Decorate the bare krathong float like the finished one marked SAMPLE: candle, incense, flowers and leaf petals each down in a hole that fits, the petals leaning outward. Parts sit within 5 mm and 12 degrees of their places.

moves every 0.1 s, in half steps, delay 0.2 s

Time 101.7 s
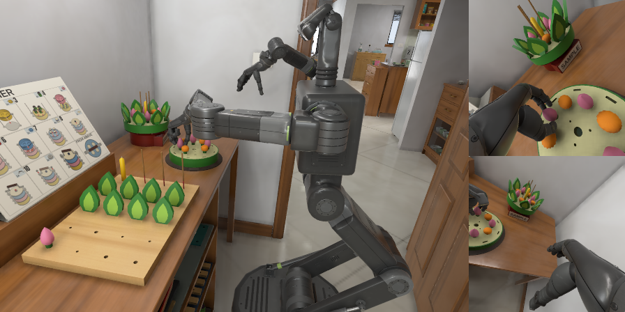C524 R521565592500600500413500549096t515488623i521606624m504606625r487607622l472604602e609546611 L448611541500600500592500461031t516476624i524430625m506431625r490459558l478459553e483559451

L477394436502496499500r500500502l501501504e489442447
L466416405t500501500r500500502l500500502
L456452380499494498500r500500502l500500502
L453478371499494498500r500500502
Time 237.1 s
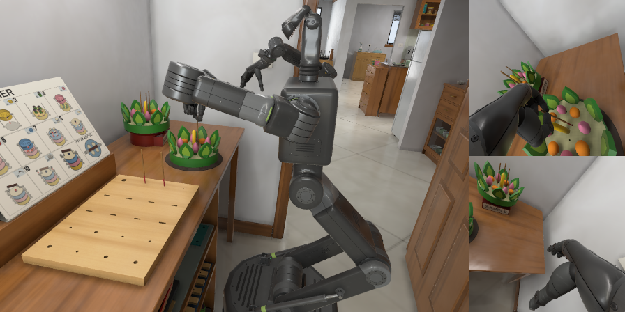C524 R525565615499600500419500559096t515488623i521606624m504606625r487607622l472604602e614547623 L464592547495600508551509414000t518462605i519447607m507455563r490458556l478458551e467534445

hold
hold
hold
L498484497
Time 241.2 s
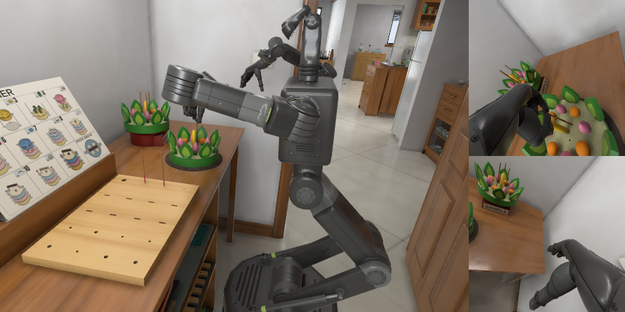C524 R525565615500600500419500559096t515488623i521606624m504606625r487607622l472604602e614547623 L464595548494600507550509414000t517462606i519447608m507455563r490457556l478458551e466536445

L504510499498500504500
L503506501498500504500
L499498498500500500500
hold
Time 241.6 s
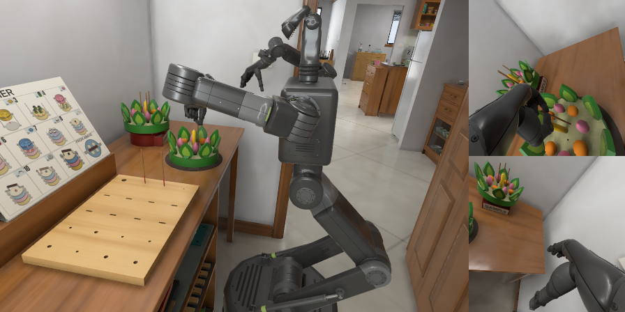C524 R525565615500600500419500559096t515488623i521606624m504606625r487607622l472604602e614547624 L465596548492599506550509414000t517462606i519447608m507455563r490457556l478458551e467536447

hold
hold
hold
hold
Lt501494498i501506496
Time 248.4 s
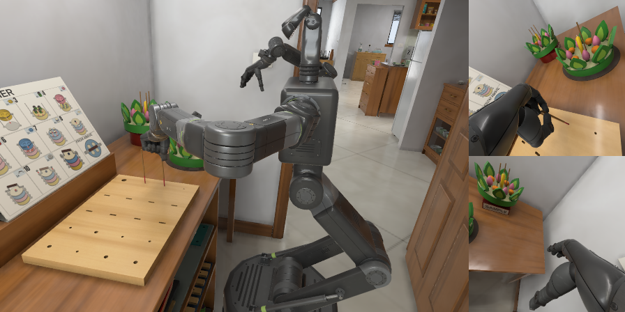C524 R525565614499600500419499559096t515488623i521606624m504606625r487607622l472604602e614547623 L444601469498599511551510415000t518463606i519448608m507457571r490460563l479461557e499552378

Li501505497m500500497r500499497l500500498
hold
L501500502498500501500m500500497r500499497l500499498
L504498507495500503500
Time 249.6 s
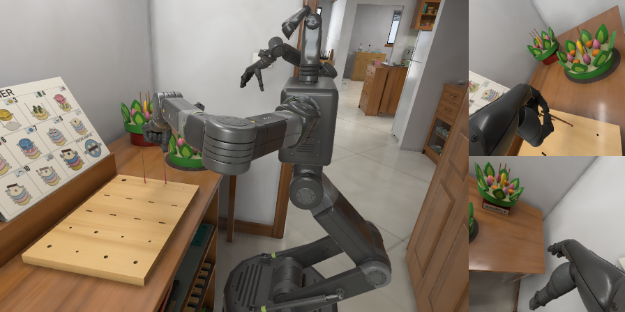C524 R525565614499600500419499559096t515488623i521606624m504606625r487607622l472604602e614547623 L445588471495600508550509414000t518463606i519448608m507456563r490458556l478459551e498548379

L507416558499526498500
L510434580500528500500i501506496m500499500r499499499
L513460595500530500500
L513482602500530500500
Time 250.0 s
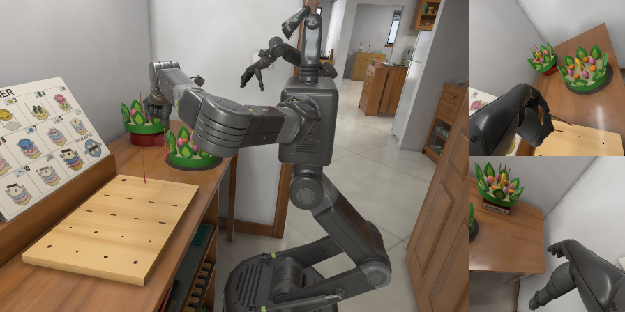C524 R525565614499600500419499559096t515488623i521606624m504606625r487607622l472604602e614547623 L446572479497600508537509408000t518463606i519448608m507456563r490458556l478459551e490540387

L513496607502530499500t500496498i500504498e444480578
L513502607502528499500t500497499i500503498m500501501r500500501e449480582
L515504605500528500500m500501502l501500501
L516504607500528500500t501496498i501505497
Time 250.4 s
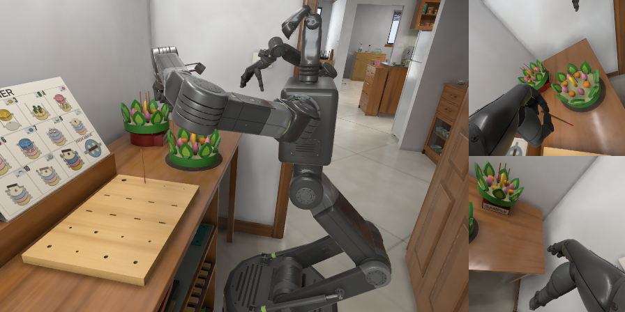C524 R525565614500600500419500559096t515488623i521606624m504606625r487607622l472604602e614547623 L449569500499600509517509402000t517463606i519448608m507455563r489457556l478459551e479535403

L516506607502530499500t501495497m500499500
L515506605503530501500t501494497i501506496r500500499l500500499e463506599
L515512603501528502500m500499499e471504601
L514522601501528502500t501493496i502507495e476514602
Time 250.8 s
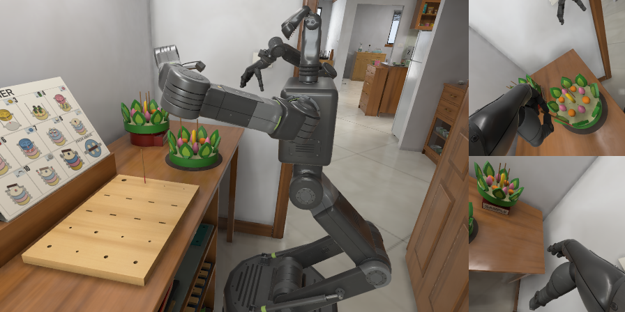C524 R525565615500600500419500559096t515488623i521606624m504606625r487607622l472604602e614547623 L453570522501600509497509400000t517463606i519448608m507455564r490457557l479459552e470535423

L514540589500524500500m500500499e479528595
L509554568503518501500i501507496e486532569
L506560542503510501500e490534543
L502552518
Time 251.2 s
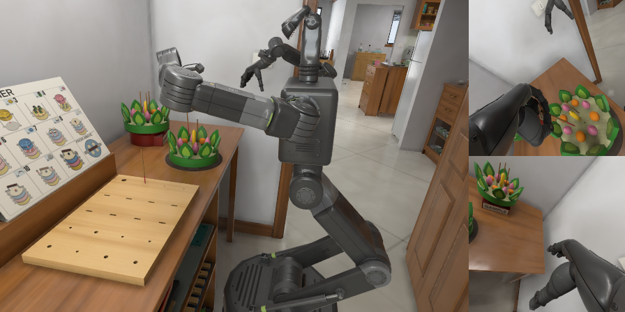C524 R525565615500600500419500559096t515488623i521606624m504606625r487607622l472604602e614547623 L456577543503600508478509403000t517462606i521448608m507455563r490457556l478459551e466539442

L501534504t501494497i501506496
Lt501496499i501504498
L501502497t501497499m500501501r500500501l500500501
Lm500501502l501500501
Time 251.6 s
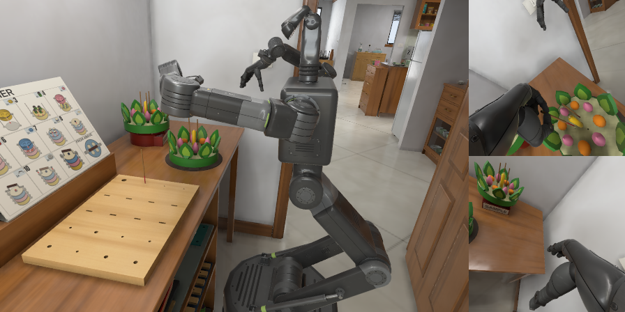C524 R525565614500600500419500559096t515488623i521606624m504606625r487607622l472604602e614547624 L456585546503600509476509403000t517463606i519448608m507455563r490457556l478459551e465544444

Lr500500502
Lm500500502l501501501
hold
hold
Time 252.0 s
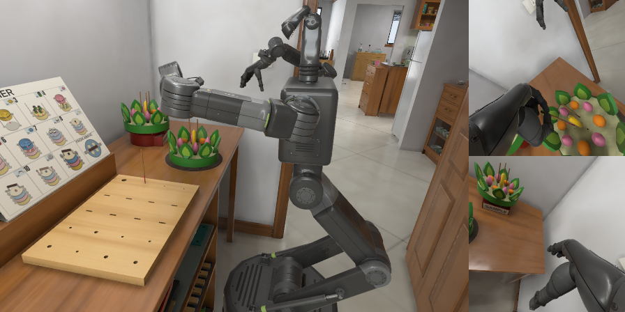C524 R525565615500600500419500559096t515488623i521606624m504606625r487607622l472604602e614547623 L456585546503600509476509403000t517463606i519448608m507456565r490457558l479459553e465544444

L501498494
Lm500500499
Lr500500499l500499500
Lt500496498i500504497l500499499
Lt501496498
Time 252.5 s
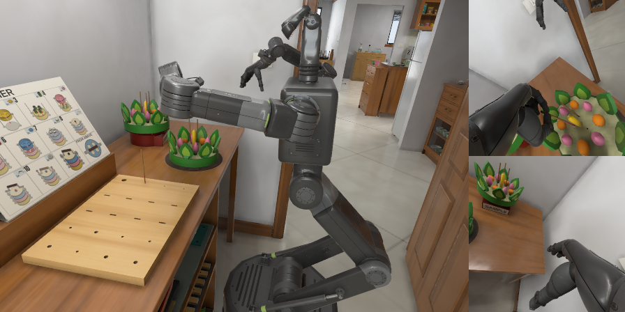C524 R525565615500600500419500559096t515488623i521606624m504606625r487607622l472604602e614547623 L456585545503600509476509403000t517463606i519448608m507456565r490458558l479459553e465544443

Li501505497m500500499r500500499
hold
hold
hold
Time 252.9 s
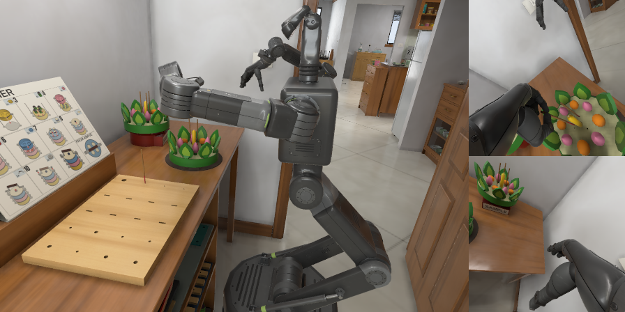C524 R525565615500600500419500559096t515488623i521606624m504606625r487607622l472604602e614547623 L456585545503600509476509403000t518463606i519448608m507456564r490458557l478459552e465544443

L502498499499502503500
L502498499501502504500
L502498499503500508500
L501498497504500509500
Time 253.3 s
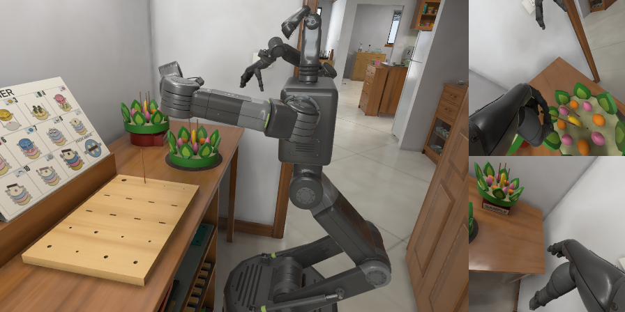C524 R525565615500600500419500559096t515488623i521606624m504606625r487607622l472604602e614547623 L456585546501600509475509404000t518463606i519448608m507456564r490458557l478459552e465544443

L501498497503500508500
L501498497502500506500
hold
L499498498501500502500
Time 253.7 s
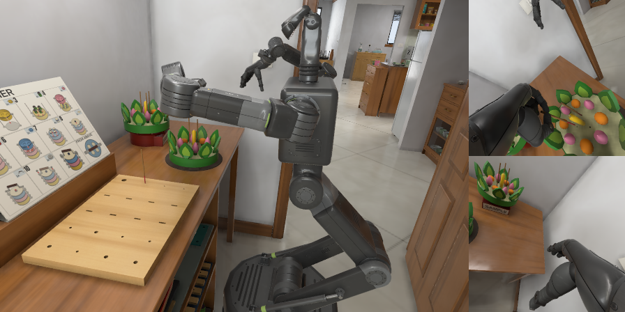C524 R525565615500600500419500559096t515488623i521606624m504606625r487607622l472604602e614547623 L456585546496599511475509404000t518463606i519448608m507456564r490458557l478459552e465543442

hold
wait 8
L501502497
L501506497
L499510498
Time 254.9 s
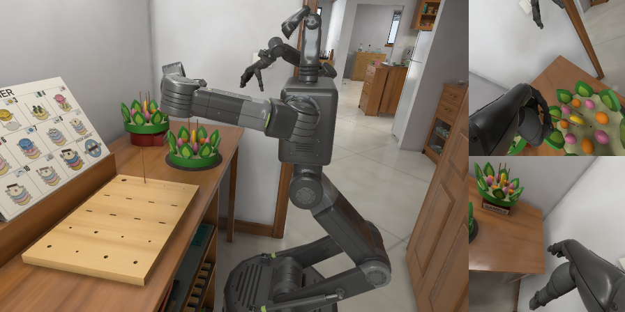C524 R525565615500600500419500559096t515488623i521606624m504606625r487607622l472604602e614547623 L456585546495599511475510404000t518463606i519448608m507456564r490458557l478459552e465543442

L499510498
L499512498
L499512498
L499510498
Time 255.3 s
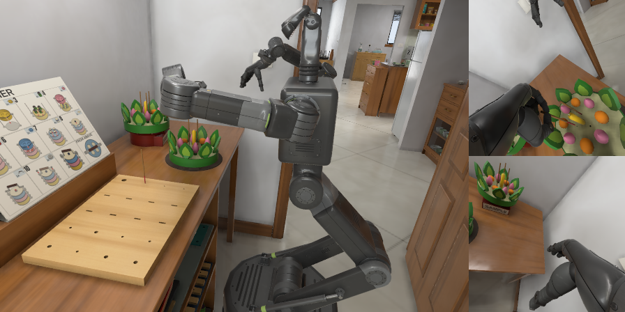C524 R525565615500600500419500559096t515488623i521606624m504606625r487607622l472604602e614547623 L456588546495599511475510404000t518463606i519448608m507456564r490458557l478459552e465544442

L500510500
L502510499
L501510497
L501506497
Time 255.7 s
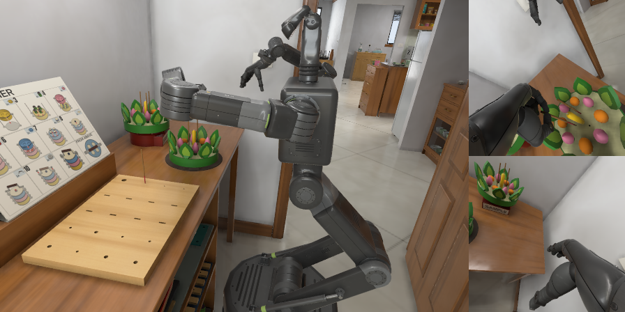C524 R525565615500600500419500559096t515488623i521606624m504606625r487607622l472604602e614547623 L456590546495599511475510404000t518463606i519448608m507456564r490458557l478459552e465546442

L501504497
L501502497
L499502498
L499502498
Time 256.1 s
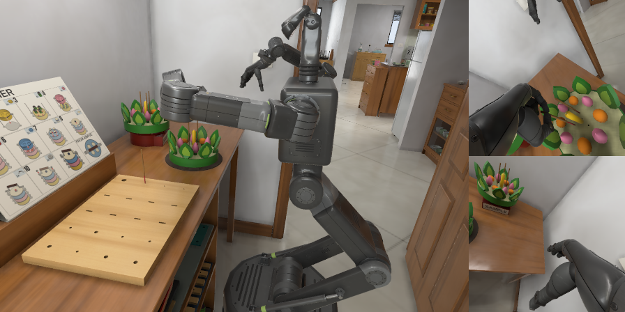C524 R525565615500600500419500559096t515488623i521606624m504606625r487607622l472604602e614547623 L456592546495599511475510404000t518463606i519448608m507456564r490458557l478459552e464546442

L502502499
L501504497e501492502
L501506497e501492502
L501508497501500502500
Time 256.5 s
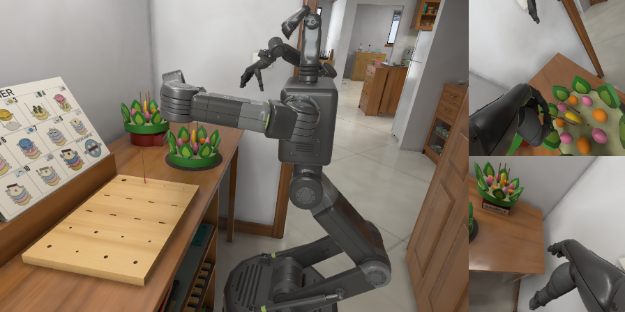C524 R525565615500600500419500559096t515488623i521606624m504606625r487607622l472604602e614547623 L456592546495599511475510404000t518463606i519448608m507456564r490458557l478459552e464546442

L502510496
L501510497
L501510497501500502500
L501510497
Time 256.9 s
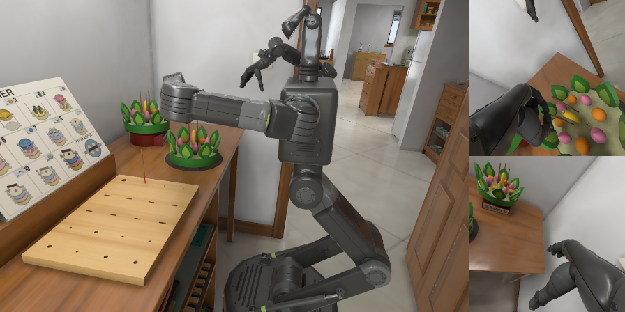C524 R525565615500600500419500559096t515488623i521606624m504606625r487607622l472604602e614547623 L456595546495599512474510404000t518463606i519448608m507456564r490458557l478459552e464546441

hold
L501500497
hold
hold
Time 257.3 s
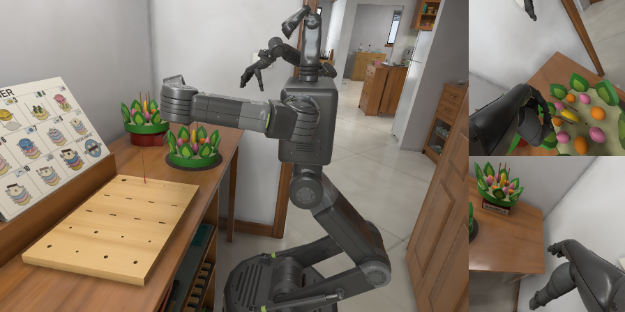C524 R525565615500600500419500559096t515488623i521606624m504606625r487607622l472604602e614547623 L456596546494599512474510404000t518463606i519448608m507456564r490458557l478459552e464547441

Lt500496498i500504497
Lt500498499i500502499
L501496497t500501500i501500500
Li500499500
Lt500502500i500498500
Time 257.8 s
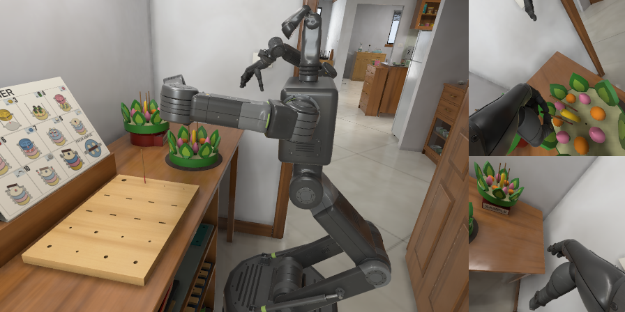C524 R525565615500600500419500559096t515488623i521606624m504606625r487607622l472604602e614547623 L456596546494599512474510404000t517464606i519447608m507456564r490458557l478459552e464547441

Lt500502500i499497500
Lt501504500i500496500
L499494498t500503500i499494500m500501505r500500503l500500502
L498470494t500501500m500501507r500501504l500500503
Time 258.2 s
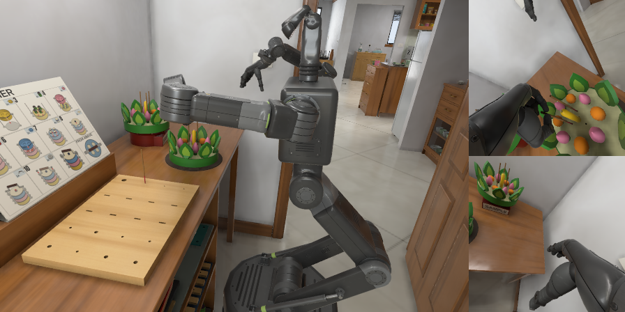C524 R525565615500600500419500559096t515488623i521606624m504606625r487607622l472604602e614547623 L456596546494599512474510404001t517466606i519444608m507456564r490458557l478459552e464547441

L493444483500498500500i499496499m499501507r500501503l500501504
L479448442501488497500t500501500m499500505r500503504l501502505
L463472400499476496500r500502504l501502503e516482408
L455492378501468494500m500500502l501501503e524488388
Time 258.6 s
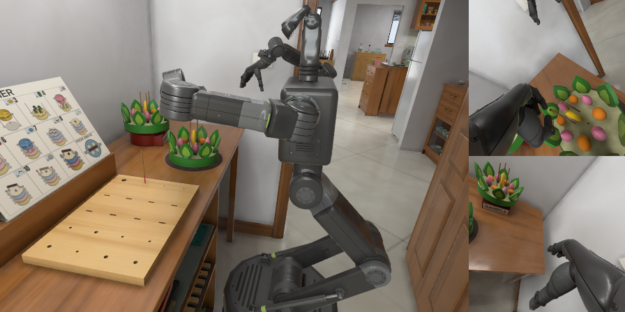C524 R525565615499600500419500559096t515488623i521606624m504606625r487607622l472604602e614547623 L453587539494599512480510403005t518468606i518438607m506457572r490460562l478460557e465544437

L454500377501462494500r500500502
L457504385500462493500m500499501
L457506385500460493500m500499501r500499501
L457504385501460494500r500499501e544504411
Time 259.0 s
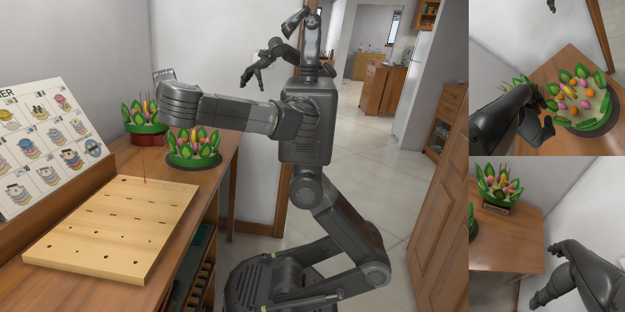C524 R525565614500600500419500558096t515488623i521606624m504606625r487607622l472604602e614547623 L445588518495599511502511401006t518468606i518438607m506457574r490461565l479461559e471543415

L455504381503460493500e549502415
L456504383503462493500e550506424
L455506381503460493500e552510427
L456508383501462494500e554514433
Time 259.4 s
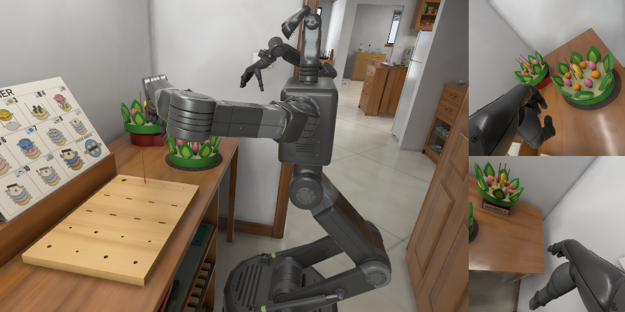C524 R525565614499600500419500559096t515488623i521606624m504606625r487607622l472604602e614547623 L436589495497599512530512405006t518468606i518438607m506456574r490460566l479461559e480544397

L458514389502468496500e549514444
L465520415501480497500e535516462
L476524446502490499500
L489520476
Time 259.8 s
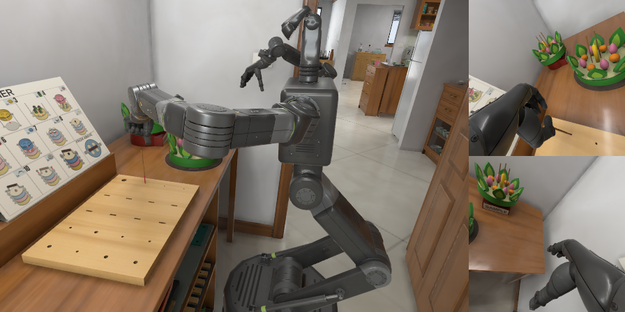C524 R525565614499600500419499559096t515488623i521606624m504606625r487607622l472604602e614547623 L428592472497599513550513415006t518468606i518438607m506456574r490460566l479461559e490547386

hold
hold
hold
hold
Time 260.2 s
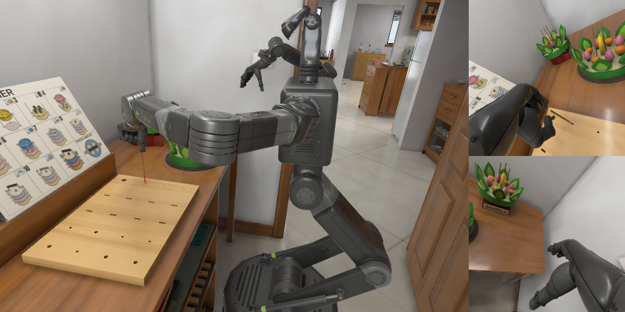C524 R525565614500600500419500559096t515488623i521606624m504606625r487607622l472604602e614547623 L427594470497599513551513415006t518468606i518438607m506456574r490460566l479461559e491549385

hold
L499500503
hold
hold
hold
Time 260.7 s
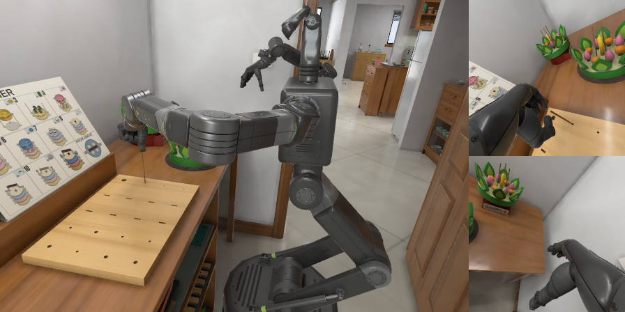C524 R525565614500600500419500559096t515488623i521606624m504606625r487607622l472604602e614547623 L427594471497599513551513415006t518468606i518438607m506456574r490460566l479461559e491549385

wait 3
L501508504497500499500
L499518510496500498500
L499526510
L498526504
L498524501
